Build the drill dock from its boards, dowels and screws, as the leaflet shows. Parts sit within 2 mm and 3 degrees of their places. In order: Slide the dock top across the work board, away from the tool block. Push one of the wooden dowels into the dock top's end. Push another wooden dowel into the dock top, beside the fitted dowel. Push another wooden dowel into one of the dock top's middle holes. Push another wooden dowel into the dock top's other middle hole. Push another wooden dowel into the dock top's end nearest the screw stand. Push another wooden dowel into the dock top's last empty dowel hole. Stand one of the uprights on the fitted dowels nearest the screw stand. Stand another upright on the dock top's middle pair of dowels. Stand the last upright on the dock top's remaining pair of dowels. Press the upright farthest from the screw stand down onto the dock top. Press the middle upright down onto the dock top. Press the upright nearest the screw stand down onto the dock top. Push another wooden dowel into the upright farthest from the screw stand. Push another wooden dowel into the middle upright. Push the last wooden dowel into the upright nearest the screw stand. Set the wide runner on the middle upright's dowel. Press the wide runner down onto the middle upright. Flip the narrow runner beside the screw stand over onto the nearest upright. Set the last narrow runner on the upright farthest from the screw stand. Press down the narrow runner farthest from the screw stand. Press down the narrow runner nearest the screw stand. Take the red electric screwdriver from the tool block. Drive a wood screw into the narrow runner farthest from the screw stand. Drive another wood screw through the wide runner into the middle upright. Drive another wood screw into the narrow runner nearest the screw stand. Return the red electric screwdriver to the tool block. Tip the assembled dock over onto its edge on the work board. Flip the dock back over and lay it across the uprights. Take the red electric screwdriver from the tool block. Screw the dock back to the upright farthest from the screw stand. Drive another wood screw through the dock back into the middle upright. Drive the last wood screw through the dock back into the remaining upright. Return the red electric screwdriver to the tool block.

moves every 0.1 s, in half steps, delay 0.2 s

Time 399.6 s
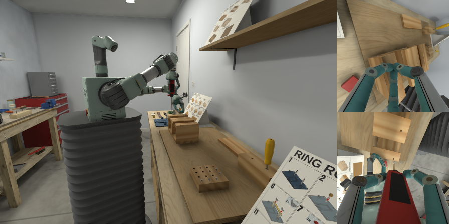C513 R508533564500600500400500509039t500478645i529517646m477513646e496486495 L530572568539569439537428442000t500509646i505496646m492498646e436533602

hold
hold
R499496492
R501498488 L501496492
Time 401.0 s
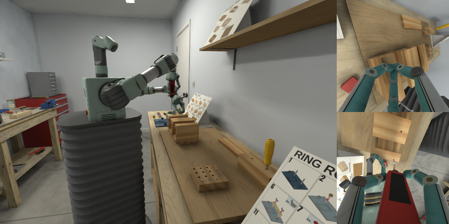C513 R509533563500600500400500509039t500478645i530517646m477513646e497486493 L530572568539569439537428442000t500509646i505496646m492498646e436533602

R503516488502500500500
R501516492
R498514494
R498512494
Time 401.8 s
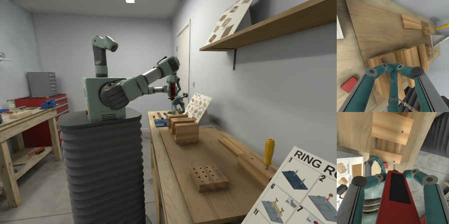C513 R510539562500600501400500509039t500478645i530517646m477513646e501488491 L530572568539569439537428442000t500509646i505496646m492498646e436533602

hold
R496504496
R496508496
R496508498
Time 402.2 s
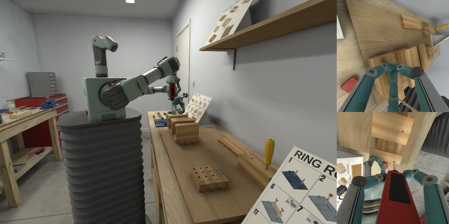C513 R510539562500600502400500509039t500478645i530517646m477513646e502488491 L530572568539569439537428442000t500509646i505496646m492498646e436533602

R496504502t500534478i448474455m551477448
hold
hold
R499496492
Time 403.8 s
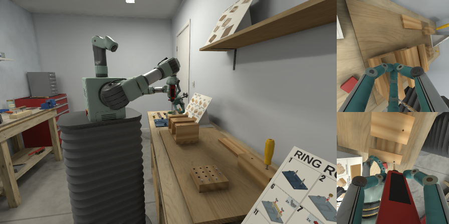C513 R509541562500600501400500509039t500478645i530517646m477513646e502490491 L530572568539569439537428442000t500509646i505496646m492498646e436533602

R498528496 L500514494m504501498
R500534498t500534479i448475456m551477450 L502516496
R500534498t500539471i450471458m547472453 L502516498
R502534498498500500500 L504514498
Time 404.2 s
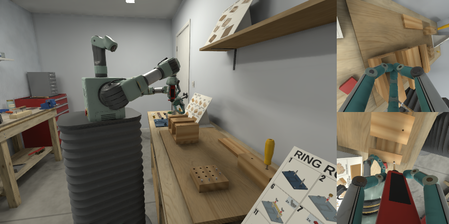C513 R509542562501600502400500509039t500478645i530517646m477513646e503490491 L530574567539570440538428441000t500509646i505496646m492498646e436535602

L502510498
R504534498
R502534498i452480461
R502536498 L502506498t500495498
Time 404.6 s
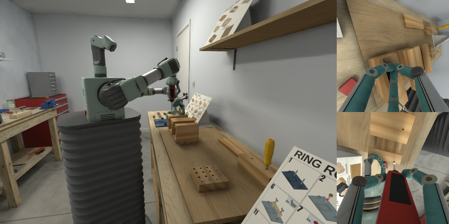C513 R509542562501600503400500508036t500479645i528509645m477513646e503491491 L530576567539570440538428441000t500509647i505498645m492499646e437536601

hold
Lt500495498
hold
R500538498
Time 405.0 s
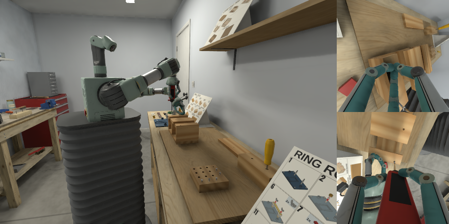C513 R509542562501600504400501508035t500479645i528506644m477514646e503491491 L530576567540570440537428441000t500510647i505498645m492499646e437536601

Lt500496498i498500499
hold
R500540496
hold
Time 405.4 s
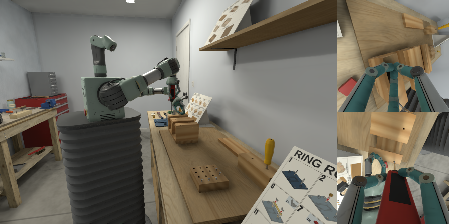C513 R509542562501600504400501508035t500479645i528506644m477514646e503491491 L530576567539570440537428441000t500510647i505499645m492499646e437536601

R500534496
Lt500496498
R500534498
Li498499500
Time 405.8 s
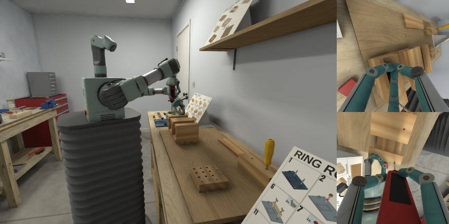C513 R509543562501600504400501508035t500479645i528505644m478513646e503491490 L530576567539570440537428441000t500510647i505499645m492499646e437536601

R498534496
R498534496 Li498499499
Lt500497498
hold
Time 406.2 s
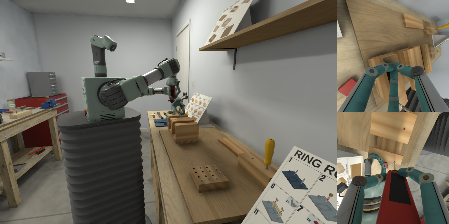C513 R509543562501600504400501508035t500479645i528505644m478513646e503491491 L530576567539570440537428441000t500510647i505499645m492499646e437536601

R500534496
hold
hold
hold
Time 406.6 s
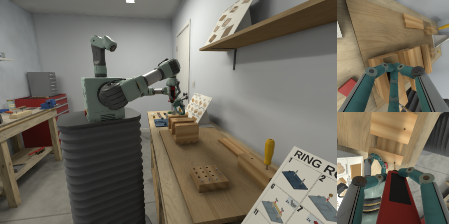C513 R509544562502600504400501508035t500479645i528505644m478514646e504492490 L530576567539570440537428441000t500510646i505499645m492499646e437536601

Li498498500m504499499
hold
hold
hold
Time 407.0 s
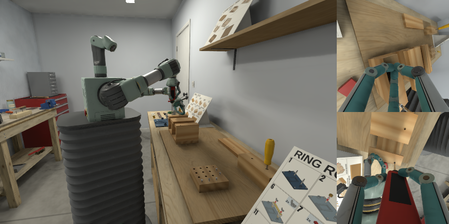C513 R509544562501600504400501508035t500479645i528505644m478514646e504492490 L530576567539570440537428441000t500510646i505499645m492499646e437536601

R498528496
R498528496
R498528496
Li499498500
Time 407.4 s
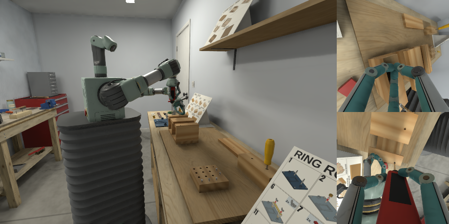C513 R509544562501600504400501508035t500479645i528505644m478514646e504492490 L530576567539570440537428441000t500510646i505499645m492499646e437536601

R498528496
hold
R500528496
hold
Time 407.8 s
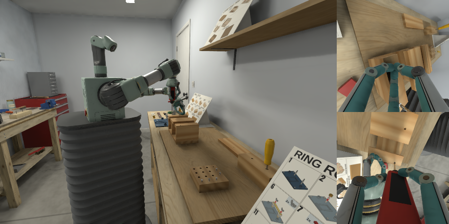C513 R509545562502600504400501507035t500479645i528505644m478514646e504492490 L530576567539570440538428441000t500510646i505498645m492499646e437536601

hold
R498528496
hold
hold
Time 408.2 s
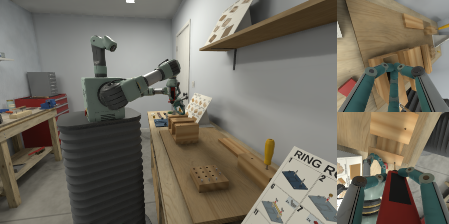C513 R509545562501600504400501507035t500479645i528505644m478514646e504492490 L530576567539570440538428441000t500510646i505498645m492499646e437536601

hold
hold
R500526496
hold
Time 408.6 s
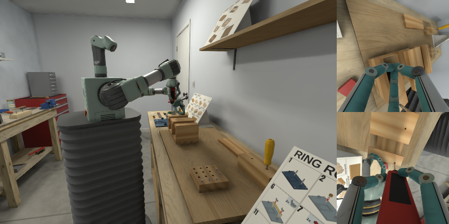C513 R509545562502600503400501507035t500479645i528505644m478514646e504492490 L530576567539570440538428441000t500510646i505498645m492499646e437536601

R500528494
Lt500497499
hold
R498528496
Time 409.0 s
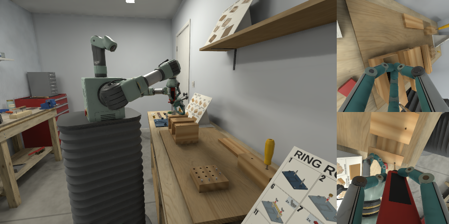C513 R509546563501600503400501507035t500479645i528504644m478514646e504493490 L530576567539570440538428441000t500510646i505498645m492499646e437536601

Lt500497498
R498528496
hold
hold
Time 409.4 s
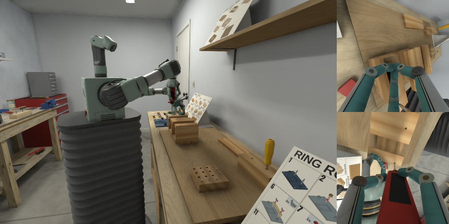C513 R509546562501600504400501507035t500479645i528504644m478514646e504493490 L530576566539570440537428441000t500510647i505498645m492499646e437536601

R500528496
hold
R500528496
hold
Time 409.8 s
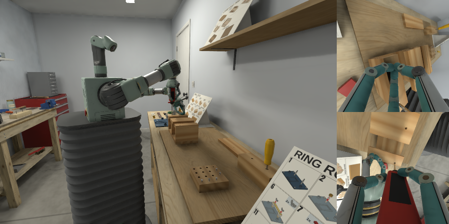C513 R509546562501600504400501507035t500479645i528504644m478514646e504493490 L530576566539570440538428441000t500510646i505499645m492499646e437536601

hold
R498528494
hold
R498528494
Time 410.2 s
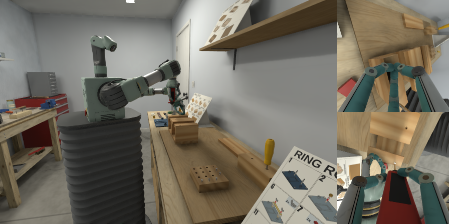C513 R509546563501600504400501507034t500479645i528504644m478514646e504493490 L530576566539570440537428441000t500510646i505499645m492499646e437536601

hold
hold
R500528496
hold
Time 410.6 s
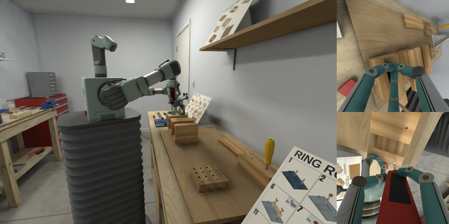C513 R509547563501600504400501507034t500479645i528503643m478515646e505493490 L530576566539569440537428441000t500510646i505499645m492499646e437536601

R498528496
R498530494
hold
hold
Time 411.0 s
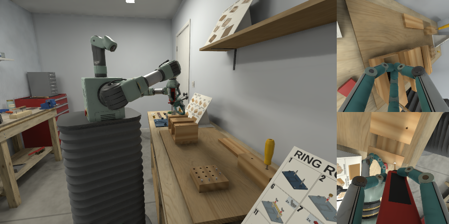C513 R509547563501600504400501507034t500479644i528503643m479515646e505493490 L530576566539570440537428441000t500510646i505499645m492499646e437536601

hold
R498530494
hold
R498530496
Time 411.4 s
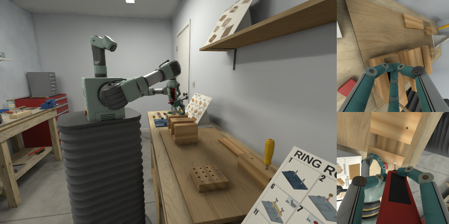C513 R509547563501600504400501507034t500479644i528502643m479515646e505494490 L530576566539570440537428441000t500510646i505499645m492499646e437536601

hold
R500530496
hold
R500530494
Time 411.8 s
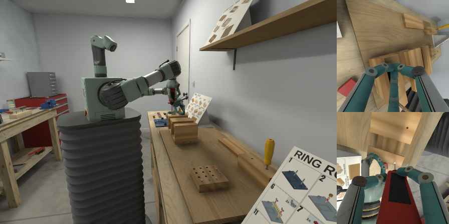C513 R509547563502600504400501507034t500479644i528502643m479515646e505494490 L530576566539570440537428441000t500510646i505499645m492499646e437536601

hold
hold
hold
R498530494
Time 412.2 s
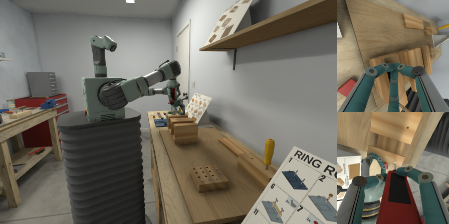C513 R509547563501600504400501506034t500479644i528501643m480516646e505494490 L530576566539569440537428441000t500510646i505499645m492499646e437536601

hold
hold
hold
hold
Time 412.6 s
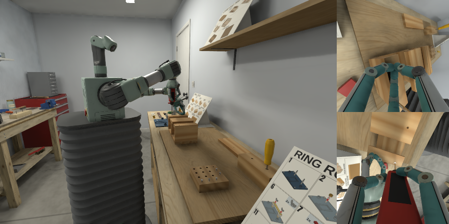C513 R509547563501600504400501506034t500479644i528501643m480516646e505494490 L530576566539569440537428441000t500510646i505499645m492499646e437536601

hold
hold
R498512494496502502500
R498492494498500500500 Lm505499499
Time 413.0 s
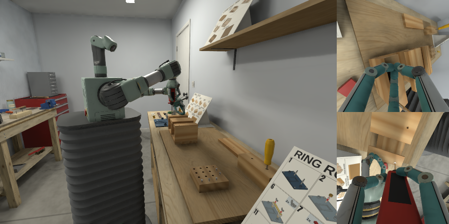C513 R509547563501600504400501507034t500479644i528500643m480516646e505494490 L530576566539570440537428441000t500510646i505499645m492499646e437536601

R498470494500500500500
R498452494 Li499497500
R497450492
Lt500497498
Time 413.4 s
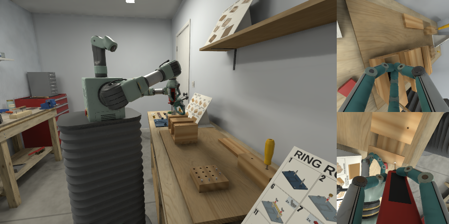C513 R509547563502600504400501506034t500480644i528501643m480516646e505493490 L531576567539569440538428442000t500511646i505499644m492500646e437536601

hold
Lm504499498
Lt500497499
hold
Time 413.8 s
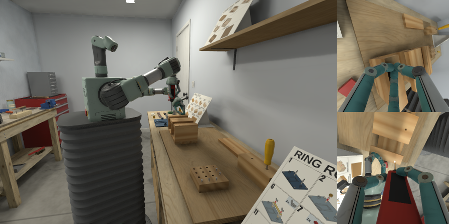C513 R509541562502600504400501506034t500480644i528501643m480516646e503490489 L531576567539570440538428442000t500511646i505498644m493500646e437536601

Lm504499499
hold
R500496498
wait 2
R500496496
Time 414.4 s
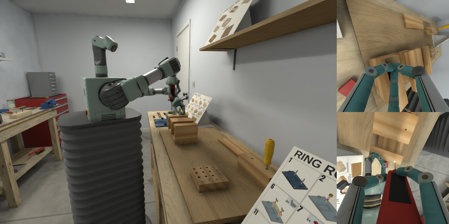C513 R509541562501600504400501507034t500480644i528501643m480516646e503490489 L531576567539569440538428442000t500511646i505499644m492500646e437536601

hold
hold
R506496472
R514496447
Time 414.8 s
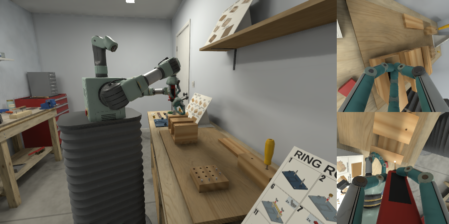C513 R509541563501600504400501507034t500480644i528501643m480516646e503490490 L531576567539569440538428442000t500511646i505499644m492500646e437536601

R525496410
R533496382m545471453
R540498365e579498375
R541498357e574504369
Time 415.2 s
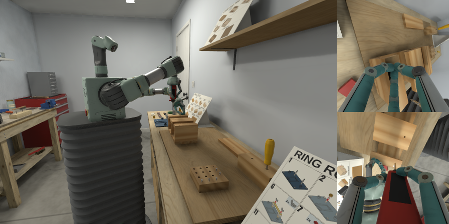C513 R512541554502600504400502507034t500480644i528501643m480516646e508488483 L531576567539569440538428442000t500511646i505499644m492500646e437536601

R541498355
R541498355
R541496355 Lt500496499
R541496355
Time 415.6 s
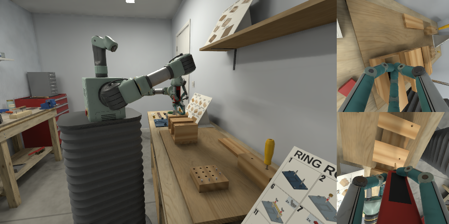C513 R518541532502600505400502507034t500480644i528501643m480516646e520488462 L531576567539570440538428442000t500511646i505499644m492500646e437536601

R541496355
R541496357
R541498357
R541498357496500502500
